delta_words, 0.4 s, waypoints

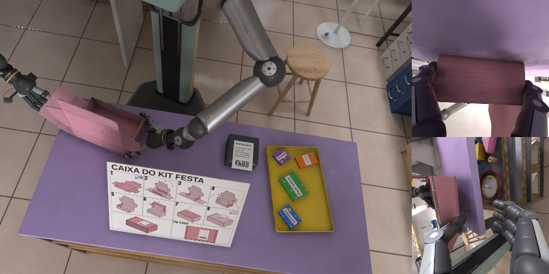R -515 1051 633, 70 61 -36, -61 78 13, 48, tips 0 -33 145, 23 32 147, 0 32 147, -23 31 147. L -168 1037 506, -80 55 26, -31 0 -95, 126, tips 0 86 138, 23 -80 143, 0 -84 140, -23 -88 137. Base. Camera 1899, 9 89 44, 99 -10 0

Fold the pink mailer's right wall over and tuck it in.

R right 57 up 62 near 24 tipnear 6 tipleft 2 open 1t500499500i500499500m500500500r500499500 L left 1 down 2 away 1 tipaway 0t500478509i500515506m500513506r500505502 B500500500
